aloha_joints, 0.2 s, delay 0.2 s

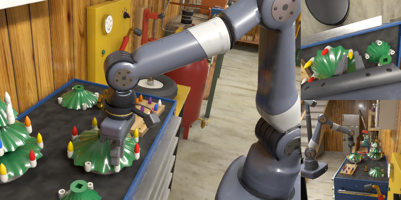R joints -41 28 84 0 68 26, 395 296 80, 0 0 -100, -26 97 0, 21. Torso joints 524. Base. Camera 89 762 529, 40 -79 -46, -87 -49 9
[-0.723, 0.486, 1.461, 0.000, 1.191, 0.462, 0.19, 0.524, 0.000, 0.000, 0.000]

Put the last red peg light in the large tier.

[-0.649, 0.352, 1.483, -0.001, 1.305, 0.302, 0.19, 0.524, 0.000, 0.000, 0.000]
